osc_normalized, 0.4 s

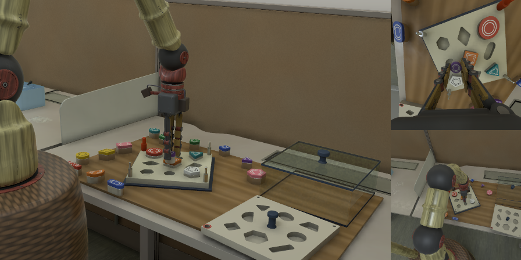R 542 153 92, 0 1 -100, 82 57 0, 28. Base. Camera -144 -891 564, 57 76 -31, 81 -58 4

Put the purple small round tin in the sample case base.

[-0.053, -0.070, -0.108, 0.009, -0.006, 0.015, 0.66, 0.000, 0.000, 0.000]
